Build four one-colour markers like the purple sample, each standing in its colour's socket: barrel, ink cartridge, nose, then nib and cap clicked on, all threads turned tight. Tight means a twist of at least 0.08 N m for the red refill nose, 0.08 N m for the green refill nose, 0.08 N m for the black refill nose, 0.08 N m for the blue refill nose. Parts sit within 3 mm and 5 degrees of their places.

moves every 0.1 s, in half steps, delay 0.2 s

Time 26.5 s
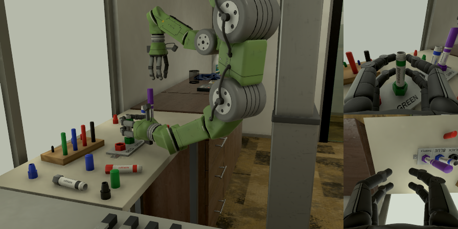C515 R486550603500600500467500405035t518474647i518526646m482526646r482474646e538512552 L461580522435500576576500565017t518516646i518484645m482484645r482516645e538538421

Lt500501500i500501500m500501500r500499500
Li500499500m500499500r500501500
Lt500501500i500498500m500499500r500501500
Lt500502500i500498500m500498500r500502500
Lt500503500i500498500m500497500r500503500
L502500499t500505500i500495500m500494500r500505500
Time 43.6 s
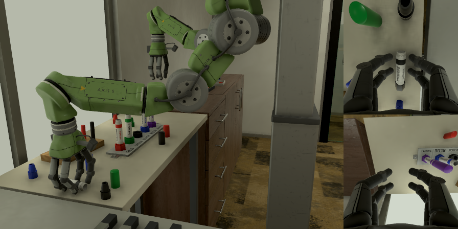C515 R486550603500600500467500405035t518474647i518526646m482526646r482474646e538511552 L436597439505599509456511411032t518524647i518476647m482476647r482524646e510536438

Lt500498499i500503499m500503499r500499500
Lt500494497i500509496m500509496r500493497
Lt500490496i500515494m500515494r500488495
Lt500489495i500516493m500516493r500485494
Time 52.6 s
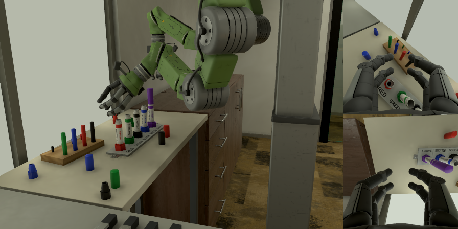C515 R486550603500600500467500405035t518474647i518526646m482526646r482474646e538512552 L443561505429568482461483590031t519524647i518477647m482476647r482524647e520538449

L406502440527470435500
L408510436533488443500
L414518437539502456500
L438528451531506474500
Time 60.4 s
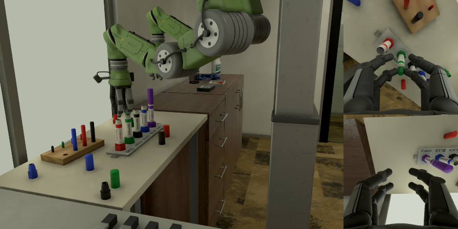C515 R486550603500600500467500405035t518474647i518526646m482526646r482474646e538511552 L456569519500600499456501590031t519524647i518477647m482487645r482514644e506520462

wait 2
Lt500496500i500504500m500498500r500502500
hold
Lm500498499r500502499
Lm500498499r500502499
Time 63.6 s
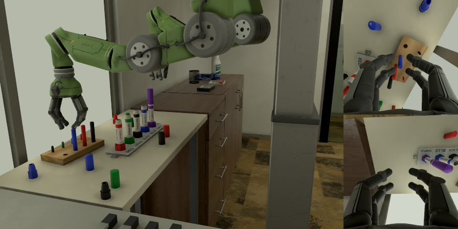C515 R486550603500600500467500405035t518474647i518526646m482526646r482474646e538511551 L418571491500600500400500507024t519520647i518480647m482481647r482520646e488515457

hold
hold
L502510499
L503522501
L503526501
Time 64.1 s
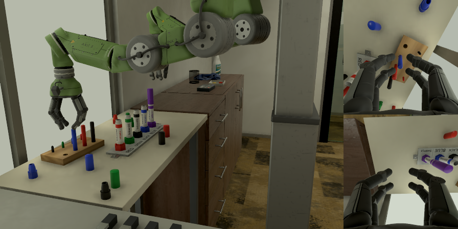C515 R486550603500600500467500405035t518474647i518526646m482526646r482474646e538511552 L418572492500600500400500507024t519520647i518480647m482481647r482520646e488515458

L502522499
L502516499
L501508497
L501502497
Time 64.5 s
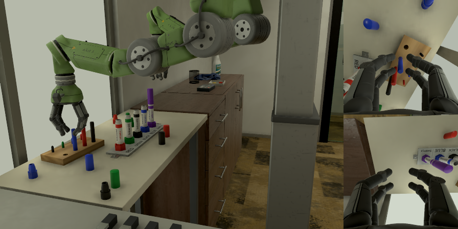C515 R486550603500600500467500405035t518474647i518526646m482526646r482474646e538511551 L419577492500600500400500507024t519520647i518480647m482481647r482520646e488517458

hold
hold
Lm500506498r500494498
hold
Lm500506498r500494498
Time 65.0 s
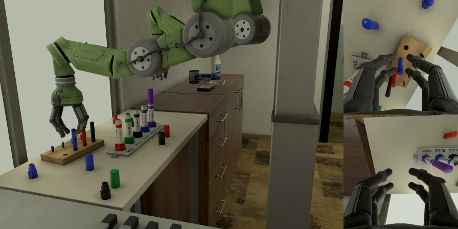C515 R486550603500600500467500405035t518474647i518526646m482526646r482474646e538511551 L418578492500600500400500507024t519520647i518480647m482481647r482519646e488518458

Lm500506498r500494498
hold
Lm500505498r500495498
Lm500505498
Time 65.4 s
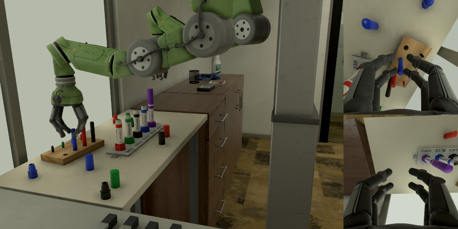C515 R486550603500600500467500405035t518474647i518526646m482526646r482474646e538511551 L418578492500600500400500507024t519520647i518480647m482486645r482514644e488518458

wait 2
L502486499
L502470499
L502454499
L504440500
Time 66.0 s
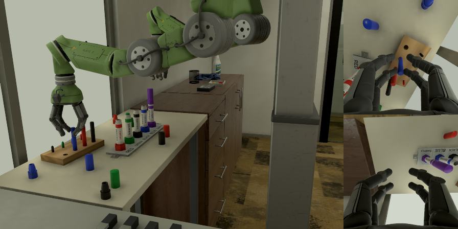C515 R486550603500600500467500405035t518474647i518526646m482526646r482474646e538511551 L418576492500600500400500507024t519520647i518480647m482487645r482514644e488517458

L508420505500506500500
L514404512500510500500
L528408528499514498500
L544426546499518498500
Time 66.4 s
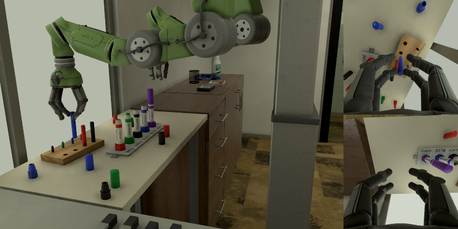C515 R486550603500600500467500405035t518474647i518526646m482526646r482474646e538511551 L419561493499600500401499510024t519520647i518480647m482487645r482514644e488512458

L558452566499520498500
L571474581499522498500
L582488591500522500500
L587492595500522500500
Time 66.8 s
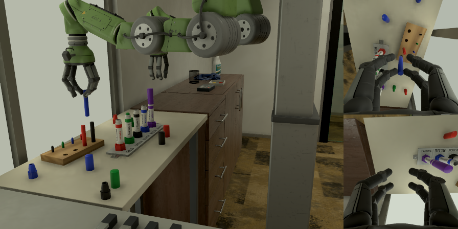C515 R486550603500600500467500405035t518474647i518526646m482526646r482474646e538511552 L430547505500600500403500524024t519520647i518480647m482487645r482514644e491504462

L586492593501522497500
L584492594502524499500
L584492594502524499500
L583492593502522499500
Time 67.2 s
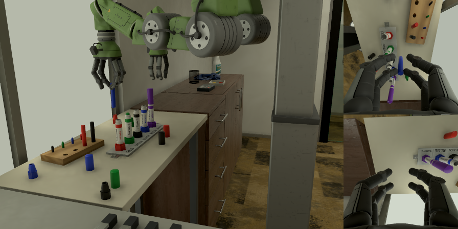C515 R486550603500600500467500405035t518474647i518526646m482526646r482474646e538511552 L448545526500600499408500540024t519520647i518480647m482487645r482514644e497501469

L574496582502518499500
L561502568502514499500
L544508546502508499500
L526514524
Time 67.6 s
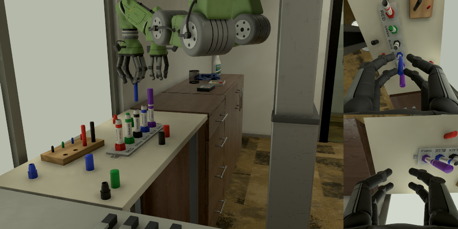C515 R486550603500600500467500405035t518474647i518526646m482526646r482474646e538511551 L465545546499600499416500554024t519520647i518480647m482487645r482514644e502499479

L512514509
L504510500
hold
hold
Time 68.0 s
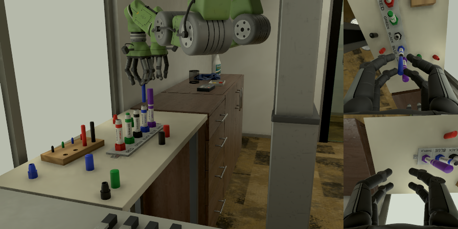C515 R486550603500600500467500405035t518474647i518526646m482526646r482474646e538511551 L470548551500600499417500556024t519520647i518480647m482487645r482514644e504499484

L501498497
hold
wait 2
L498506497
L498514497
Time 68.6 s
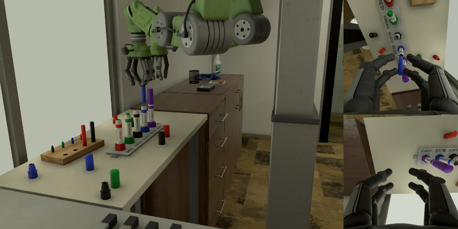C515 R486550603500600500467500405035t518474647i518526646m482526646r482474646e538511551 L470548551500600500417500556024t519520647i518480647m482487645r482514644e504500483

L500516496
L501520497
L501532497
L501544497
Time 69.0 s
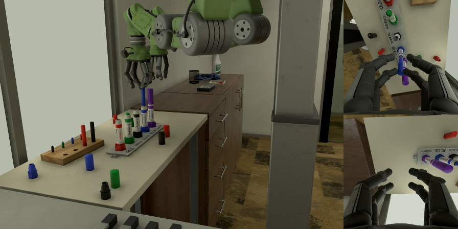C515 R486550603500600500467500405035t518474647i518526646m482526646r482474646e538511551 L469551551500600500417500556024t519520647i518480647m482487645r482514644e504501483

L501556497
L502564499
L501554497
L502538496
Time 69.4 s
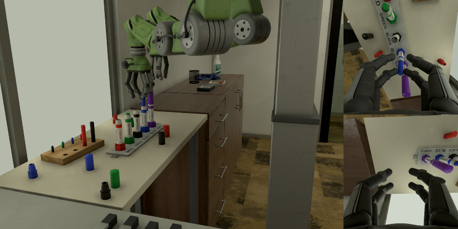C515 R486550603500600500467500405035t518474647i518526646m482526646r482474646e538511551 L469562551500600499417500556024t519520647i518480647m482487645r482514644e504506483

L502522496
L502510496
hold
hold
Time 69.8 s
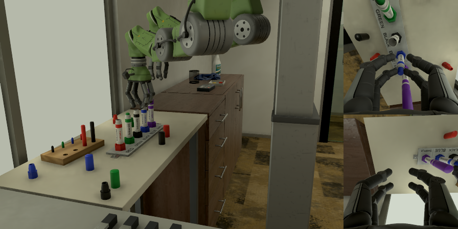C515 R486550603500600500467500405035t518474647i518526646m482526646r482474646e538511551 L469570551500600500417500556024t519520647i518480647m482487645r482514644e504511482

hold
Lm500498499r500502499
hold
Lm500498499r500502499
Lm500497500r500503500
Lm500495501r500505501
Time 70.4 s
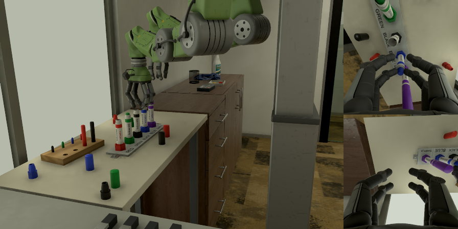C515 R486550603500600500467500405035t518474647i518526646m482526646r482474646e538511551 L469570551500600500417500556024t519520647i518480647m482485644r482515644e504511482

Lm500497501r500502501
Lm500499501r500500501
hold
Lm500500501r500499501
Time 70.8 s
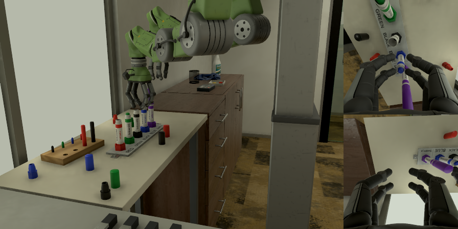C515 R486550603500600500467500405035t518474647i518526646m482526646r482474646e538511551 L469570551500600500417500556024t519520647i518480647m482481644r482519644e504511482

Lr500500501
hold
Lm500499501r500501501
L502496499r500501501
L502486499r500501501
L501474497
